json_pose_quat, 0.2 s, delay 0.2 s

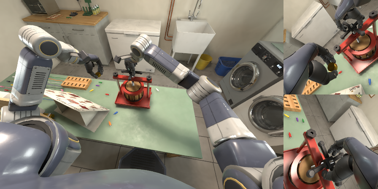R 559 152 1070, 2 -2 -100, 78 63 0, 51, tips 15 14 125, 23 80 126, 7 80 126, -10 40 64, -21 39 56. L 443 299 1131, 0 -1 -100, -98 18 0, 18, tips 16 -30 124, 24 -62 125, 7 -64 125, -10 -43 56, -22 -42 51. Base. Camera 106 13 1470, 58 9 -81, 15 -99 0
{"right": {"position": [0.559, 0.152, 1.070], "rotation": [0.012, 0.431, 0.902, -0.003], "gripper": 0.051, "thumb": [0.015, 0.014, 0.125], "index": [0.023, 0.080, 0.126], "middle": [0.007, 0.080, 0.126], "ring": [-0.010, 0.040, 0.064], "little": [-0.021, 0.039, 0.056]}, "left": {"position": [0.443, 0.299, 1.131], "rotation": [0.003, 0.642, -0.767, 0.001], "gripper": 0.018, "thumb": [0.016, -0.030, 0.124], "index": [0.024, -0.062, 0.125], "middle": [0.007, -0.064, 0.125], "ring": [-0.010, -0.043, 0.056], "little": [-0.022, -0.042, 0.051]}, "base": [0.000, 0.000, 0.000]}

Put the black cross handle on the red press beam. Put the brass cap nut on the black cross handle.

{"right": {"position": [0.555, 0.139, 1.105], "rotation": [0.011, 0.439, 0.899, -0.004], "ring": [-0.010, 0.040, 0.065], "little": [-0.021, 0.039, 0.058]}, "left": {"position": [0.443, 0.299, 1.132], "gripper": 0.004, "thumb": [0.017, -0.051, 0.117], "index": [0.022, -0.050, 0.121], "middle": [0.006, -0.053, 0.120], "little": [-0.021, -0.042, 0.051]}}
